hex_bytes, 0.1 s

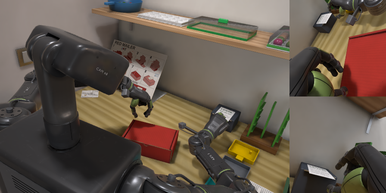R 373 617 871, 46 50 73, 51 -83 25, 21, tips 15 22 125, 15 72 126, 7 44 74, -10 40 66, -22 39 60. L 16 570 833, 2 100 4, -96 3 -28, 29, tips 15 -25 124, 23 -69 125, 7 -68 125, -10 -40 66, -22 -39 59. Base. Camera 715, 3 50 87, 100 -6 0

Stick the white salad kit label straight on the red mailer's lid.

7F27D68227E38067FFC568008008008008008008008008008008008008008008007C781E7E47EA8118DCB2C800800800800800800800800800800800800800800800800800800
